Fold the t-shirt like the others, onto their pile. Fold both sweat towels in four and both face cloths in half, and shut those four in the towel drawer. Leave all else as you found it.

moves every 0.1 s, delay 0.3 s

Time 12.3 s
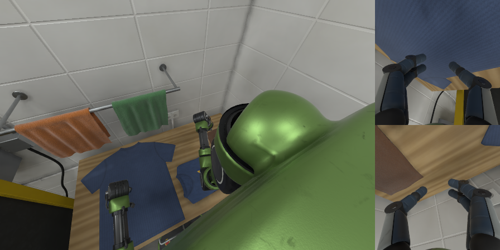C550 R531696398485593533401487494043t500469645i512529647m488529647e530659294 L411708286484592536456526414045t500532645i512470647m488470647e453660199 E455550

R497488494503487496500 L512482500495524506500
R496489494502487496500 L513482501494524505500
R496488495502486495500 L514482500493524505500
R496488495502486495500 L515482500493524504500
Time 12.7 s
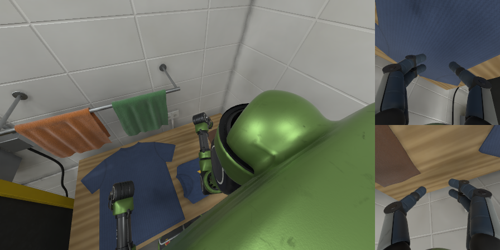C550 R530693396485593534402491481044t500469645i512530647m488530647e530659291 L414703287485592536436519425045t500532645i512470647m488470647e454660197 E455550

R496488494502487495500 L516483499493524504500
R496488494502487495500 L517482499493524504500
R495488494502487495500 L518482499493524504500
R495488494501487495500 L519482499493524504500
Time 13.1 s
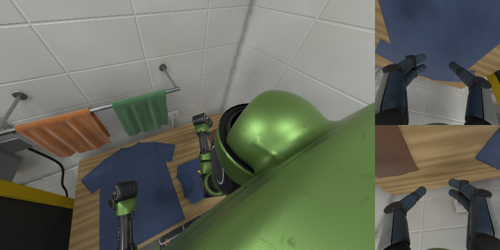C550 R528690395485593533406497467044t500469645i512530647m488530647e530660288 L418698287489594532418510443045t500532645i512470647m488470647e454660195 E455550

R495488494501487495500 L519483499493524504500
R495488494501487496500 L520483499493524504500
R495488495502487496500 L521483499493524504500
R495488495502487495500 L522484499493524504500
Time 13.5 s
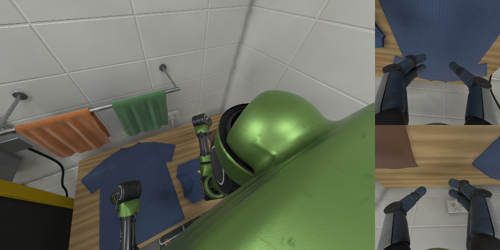C550 R527686393485593532412503452044t500469645i512530647m488530647e530660285 L425692287493596526405502469045t500532645i512470647m488470647e454660195 E455550

R495488495502486495500 L522484499493524504500
R495489495502486495500 L522485499493524504500
R495489495502487495500 L523485499493524504500
R494490495501487495500 L524486498493524504500
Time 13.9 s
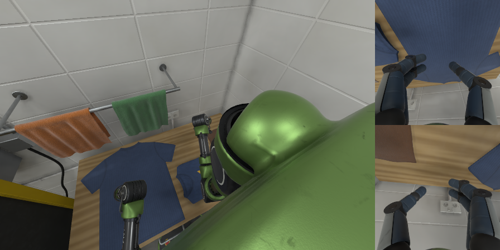C550 R525683392486594532420508440044t500469645i512530647m488530647e531660283 L431687287495598520400496495045t500532645i512470647m488470647e454660194 E455550

R494490496501487496500 L524487498494524504500
R494490496500487496500 L524487498495524503500
R494490496500487496500 L525488498496524502500
R494490496500487495500 L527488497497525501500
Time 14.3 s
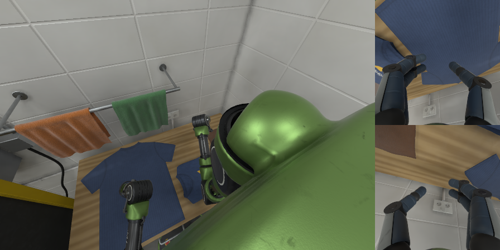C550 R524680391486594531429512431044t500469645i512530647m488530647e531660282 L438683287495599514402492518045t500532645i512470647m488470647e453660195 E455550

R493490496500487496500 L528489497497525500500
R494491496499488496500 L529489497497525500500
R494491496499488496500 L530489497497525500500
R494491496499488495500 L531489496497525500500
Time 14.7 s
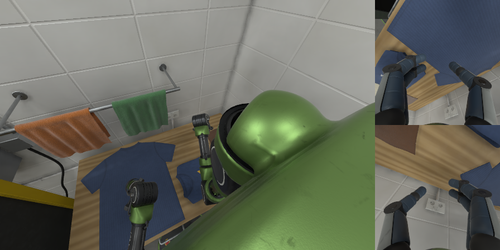C550 R522677390486595529440516421044t500469645i512530647m488530647e531660281 L446679286496599511410491543045t500532645i512470647m488470647e453660194 E455550

R493491496499487496500 L532489496497526500500
R493491496499487496500 L533490495497526500500
R493492496499487496500 L534490495497525500500
R494492496499488496500 L535490495497525500500
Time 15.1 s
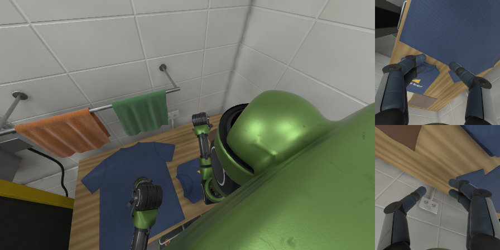C550 R520675389487596526452517414044t500469645i512530647m488530647e531660282 L455676286498600508425493566045t500532645i512470647m488470647e453660194 E455550

R494492496499488495500 L536491495497525500500
R493492496499488496500 L536491495497525500500
R493492496499487496500 L537491495497525500500
R493492496499487496500 L538492495497525500500
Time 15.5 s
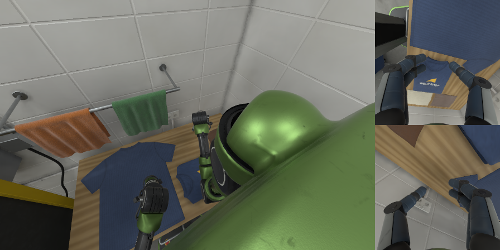C550 R517672389488597523465518408044t500469645i512530647m488530647e530660283 L466673284499600505446495584045t500532645i512470647m488470647e452660195 E455550

R493492495499487496500 L539492494497525500500
R493493495499488496500 L538493494497524500500
R495495496499491497500 L528495495498518500500
hold
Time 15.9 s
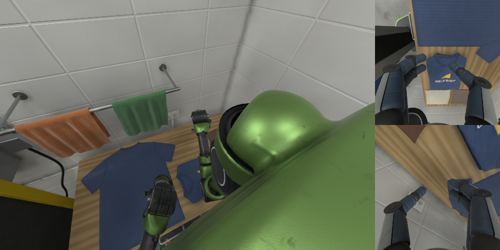C550 R515670388490597520480518404044t500469645i512530647m488530647e530660285 L479670283499600502474498597045t500532645i512470647m488470647e454660198 E455550

hold
L502499498
hold
hold
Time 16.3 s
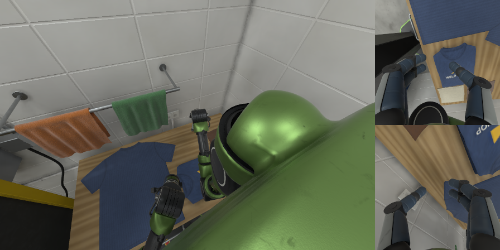C550 R514669387491598519488518402044t500469645i512530647m488530647e530660285 L486669282499600500490500599045t500532645i512470647m488470647e455660200 E455550

hold
R500498498
R500498497 L501499497
hold
R501498497
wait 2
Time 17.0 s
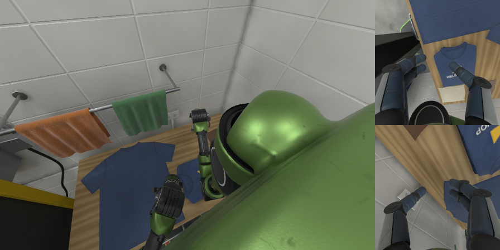C550 R514669387491598519489517402044t500469645i512530647m488530647e530660285 L486669282499600500490500599045t500532645i512470647m488470647e455660200 E455550

R500499498
hold
E502500
E519506
E549516
E582527
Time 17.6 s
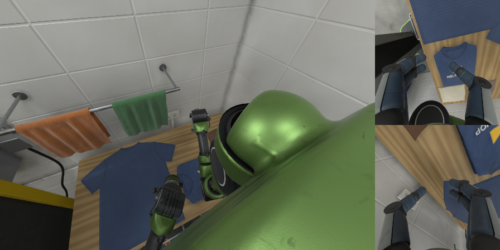C550 R514669387491598519489517402044t500469645i512530647m488530647e530660285 L486669282499600500490500599045t500532645i512470647m488470647e455660200 E455550

E606534
E613536
E600532
E569522
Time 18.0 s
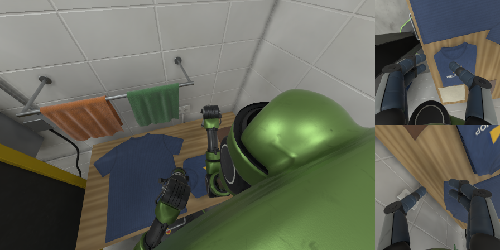C554 R548667381495598520468517407044t500469645i512530647m488530647e541658278 L498667285499600500512500599045t500532645i512470647m488470647e450659212 E467554

hold
hold
hold
hold
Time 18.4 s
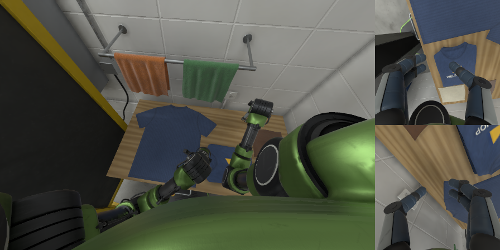C562 R603665353504598520434517427044t500469645i512530647m488530647e557656261 L520665284500600500549500587045t500532645i512470647m488470647e447656235 E490561

hold
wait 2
B499506501
B495519503
B492534506
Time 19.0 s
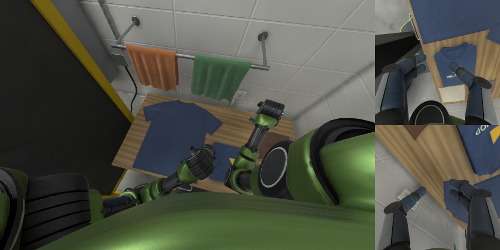C562 R606664350504598520432517429044t500469645i512530647m488530647e558656259 L521665283500600500552500585045t500532645i512470647m488470647e447656237 E492562

L493499496500500499500 B490542507
B490542507
B492532506
L504500501 B496516503
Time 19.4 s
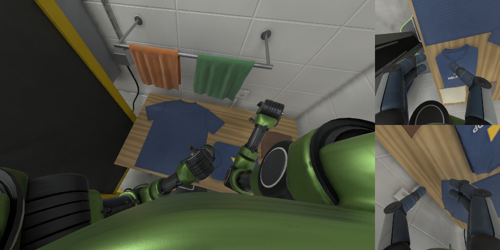C562 R604665349504598520432517429044t500469645i512530647m488530647e552656257 L519665282499600500552501586045t500532645i512470647m488470647e440656234 E492562

hold
hold
hold
hold
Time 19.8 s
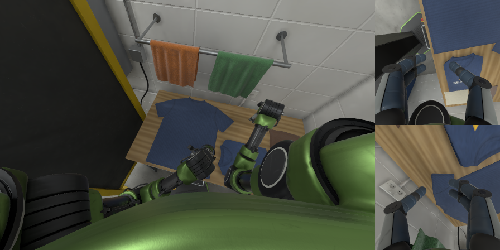C562 R609663351505598520432519429044t500469645i512530647m488530647e564656261 L523664284501600500552499585045t500532645i512470647m488470647e453656239 E492562

hold
hold
hold
hold
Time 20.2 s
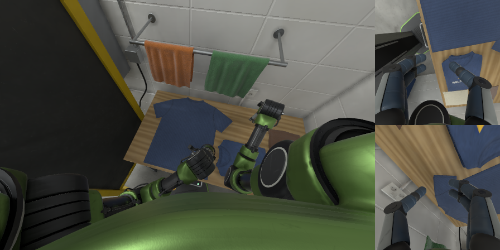C562 R605665350504598520432517429044t500469645i512530647m488530647e555656258 L520665283499600500552501585045t500532645i512470647m488470647e444656236 E492562

hold
hold
hold
hold
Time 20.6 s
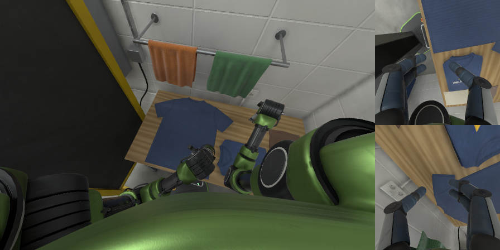C562 R607664350504598520432518429044t500469645i512530647m488530647e559656260 L522665283500600500552500585045t500532645i512470647m488470647e448656238 E492562

hold
R498500499 L498500499
R500504499e500504501 L500504499e501504500
R500509499e500510501 L501509500e501510500
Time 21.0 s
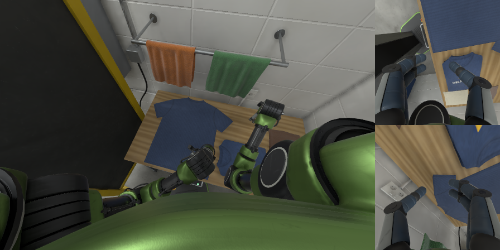C562 R606665350504598520432517429044t500469645i512530647m488530647e558656259 L521665283500600500552500585045t500532645i512470647m488470647e446656237 E492562

R500515499e500517500 L500516499e500517500
R499521499e500523500 L499522499e500523500
R499527499e500527499 L499528498e499527499
R499533499e499529498 L499533498e497529499
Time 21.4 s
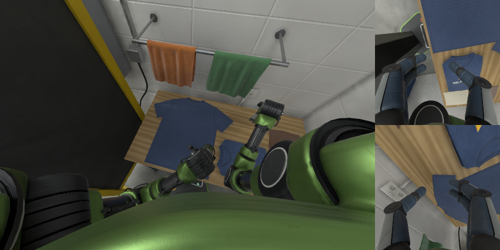C562 R606665350504598520432517429044t500469645i512530647m488530647e558656259 L521665283500600500552500585045t500532645i512470647m488470647e447656237 E492562

R499534498e499529497 L499534498e497529499
R499532498e499529498 L499532499e498529499
R499529499e500529499 L499530499e499529500
R499528499e500529500 L499529499e500529500
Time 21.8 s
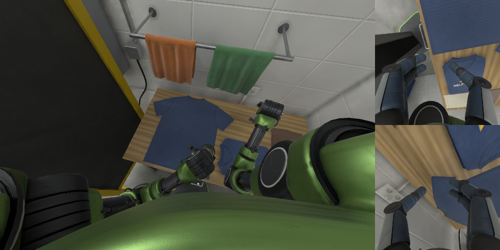C562 R606666350504598520432517429044t500469645i512530647m488530647e558657259 L521666283500600500552500586045t500532645i512470647m488470647e446657237 E492562

R499528499e500529500 L499529499e500529500
R499527499e500529500 L499528499e500529500
R499528499e500529500 L499529499e500529500
R500527499e500529501 L499528498e501529500
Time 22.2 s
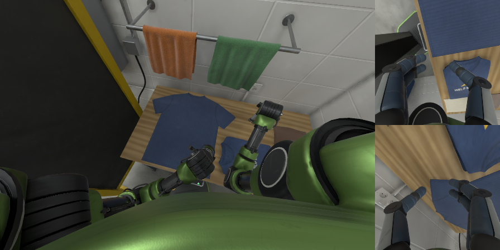C562 R606666350504598520432517429044t500469645i512530647m488530647e558656259 L521666283500600500552500585045t500532645i512470647m488470647e446656237 E492562

R500528499e500529500 L499528498e500529500
R500527498e500529501 L499527498e501529500
R499529498e500529499 L499529499e500529500
R499527498e500529500 L500528499e501529500
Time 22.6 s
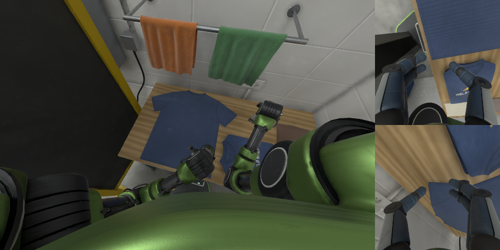C562 R606666350504598520432517429044t500469645i512530647m488530647e558656259 L521667283500600500552500585045t500532645i512470647m488470647e446656237 E492562

R499528499e500529500 L500529499e500529500
R499527499e500529501 L500528499e501529500
R499528499e500529500 L499528499e500529500
R499528499e500529500 L499528499e500529500
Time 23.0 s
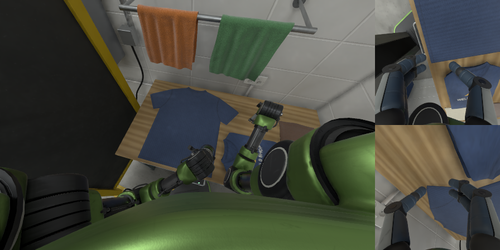C562 R606666350504598520432517429044t500469645i512530647m488530647e558657259 L521666283500600500552500585045t500532645i512470647m488470647e446657237 E492562

R499527499e500529500 L499528499e500529500
R499527499e500529500 L499528499e500529500
R499525499e501529502 L499526499e502529501
R500521499e502528503 L499521499e504528502
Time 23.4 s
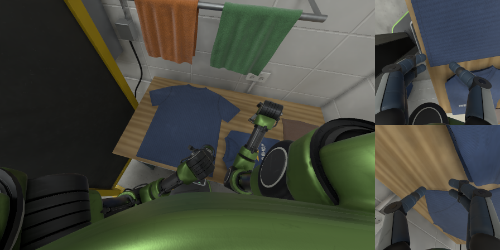C562 R606666350504598520432517429044t500469645i512530647m488530647e558656259 L521666283500600500552500585045t500532645i512470647m488470647e446656237 E492562

R500514499e502521503 L500515499e504521502
Le503513501
R499503498
R499501498
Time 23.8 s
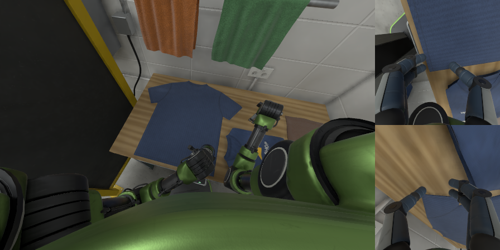C562 R606666350504598520432517429044t500469645i512530647m488530647e558656259 L521666283500600500552500585045t500532645i512470647m488470647e446656237 E492562

hold
hold
R495501511498498500500 L504501496
R491501524497497500500 L510502494
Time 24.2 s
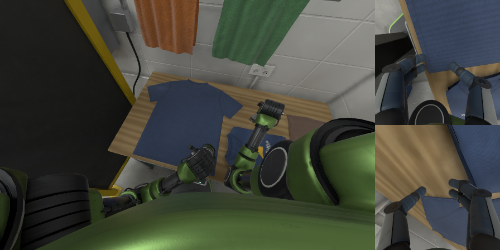C562 R606664350504598520432518429044t500469645i512530647m488530647e558656260 L521664283500600500552500585045t500532645i512470647m488470647e447656237 E492562

R487502533496495500500 L515503492
R486503536495495500500 L516504492
R486505535495494500500 L516506492
R486506534495494501500 L515507492
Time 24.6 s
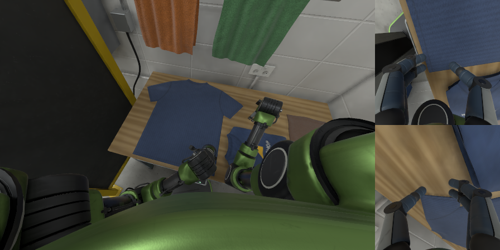C562 R605665354504598518433516427044t500469645i512530647m488530647e559655262 L523665283500600500552500586045t500532645i512470647m488470647e448656238 E492562

R487508532495494501500 L514509492
R487510530495494501500 L513510493
R488511528495494500500 L512512493500501500500
R489512527495494500500 L511513494
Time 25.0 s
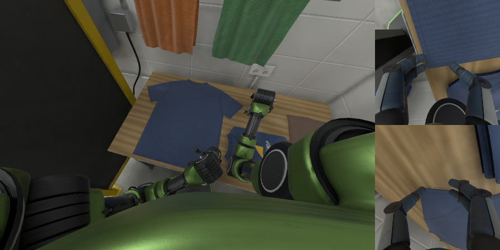C562 R601667365502599513438511422044t500469645i512530647m488530647e562654272 L528667280500600500552500585045t500532645i512470647m488470647e450656238 E492562

R490513525495495500500 L510514494
R490514523495495500500 L509515494
R491517521496495500500 L508518494500500499500
R491521520497495501500 L507522494500499499500
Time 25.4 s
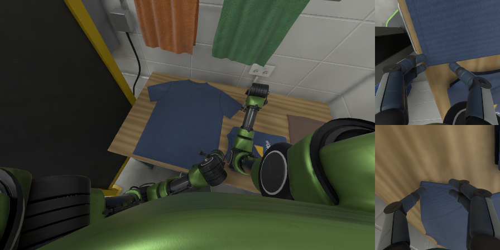C562 R597670374501600507443506418044t500469645i512530647m488530647e563651280 L532671278499600500552501585045t500532645i512470647m488470647e452656238 E492562

R491526518497495501500 L506527494
R492528515498496501500 L505529495
R495521510499497500500 L503522496500499500500
R497512505
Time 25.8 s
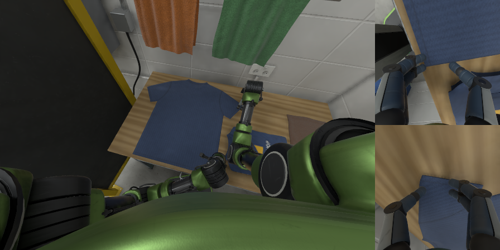C562 R594678382500600501448501415044t500469645i512530647m488530647e564649287 L535678277500600500552500585045t500532645i512470647m488470647e451656238 E492562

L500505498
hold
R499500499
hold
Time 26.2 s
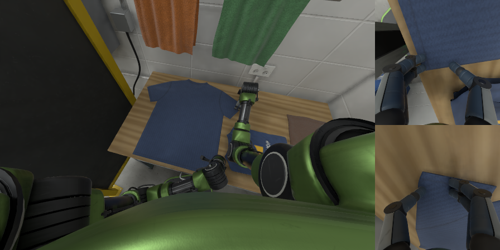C562 R593683384500600500450500413044t500469645i512530647m488530647e563648288 L536683276500600500551501586045t500532645i512470647m488470647e450656237 E492562

hold
hold
L500499500
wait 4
R499500499 L500501499
R499501499 L500502499
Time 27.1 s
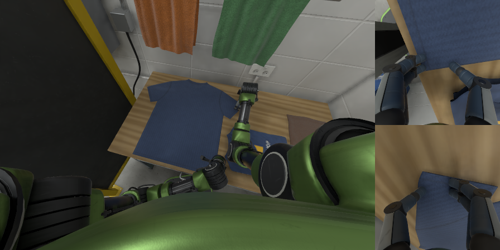C562 R593683385500600500450500413044t500469645i512530647m488530647e563648288 L536683276500600500551500586045t500532645i512470647m488470647e450656237 E492562

L499503499
R499502499 L499503499
hold
Ri500501499m500501499
Li500499500
Ri500502500m500502500
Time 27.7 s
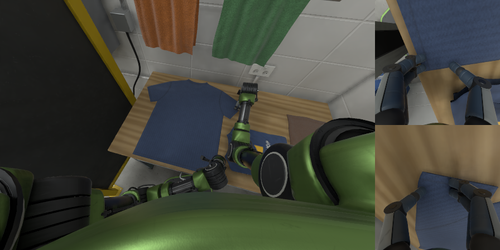C562 R593684385500600500450500413044t500469645i512530647m488530647e563648288 L536684276500600500551500586045t500532645i512470647m488470646e450656237 E492562

R500501499 Lm500499500
hold
Lm500499501
R499502499 Lt500500501i500499501
Lm500499501
Rt500499500i500502501
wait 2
Rt500504500i500496500m500496500 L499502500t500494500i500505500m500505500
L500502501
R499501499t500505500i500496500 Li500505500
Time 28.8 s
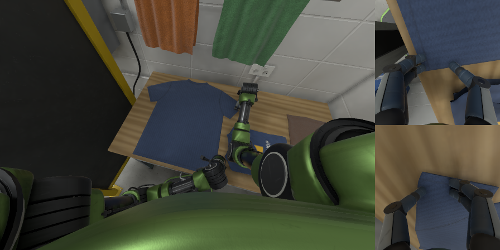C562 R593684385500600500450500413045t500468645i512530646m488530646e564648288 L537684276500600500551500586045t500531646i512470647m488470647e450656238 E492562

R500501499500500500500t500505500i500496500m500496500 L501501502t500494500i500505500m500505500
R500502499i500496500m500496500 L501502502t500494500i500505500m500505500
Rt500504500i500496500m500496500 L501502502t500494500i500505500m500505500
Rt500504500i500496500m500496500 L501502502t500494499i500505500m500505500
Rt500504500i500496500m500496500 L501502501t500494499i500505500m500505500
